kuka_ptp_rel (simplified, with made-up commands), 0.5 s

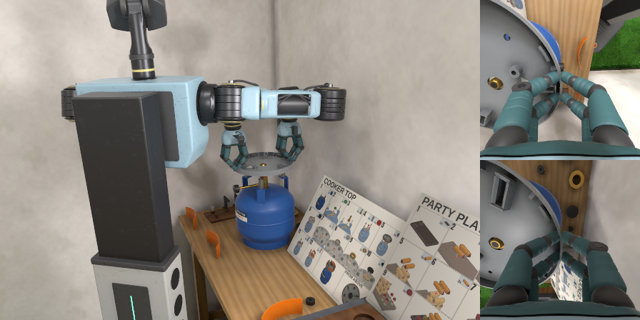R joints 77 71 -82 106 -96 87 -89, 451 -337 1009, 0 0 -100, 57 -82 0, 0, tips 19 -6 130, 19 7 131, -19 7 130, -19 -6 131. L joints 76 -13 -87 82 76 -94 39, 332 -162 1009, 0 0 -100, -57 82 0, 0, tips 19 6 130, 19 -7 130, -19 -7 130, -19 7 130. Torso joints 788. Base. Camera -959 -549 1466, 91 26 -31, 26 -97 -5

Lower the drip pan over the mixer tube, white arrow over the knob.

R: PTP_REL {A1 -0.52, A2 -0.36, A3 -0.30, A4 -0.29, A5 -0.43, A6 -0.68, A7 0.12}
L: PTP_REL {A1 -0.48, A2 0.02, A3 -0.53, A4 -0.22, A5 -0.40, A6 0.53, A7 -0.13}
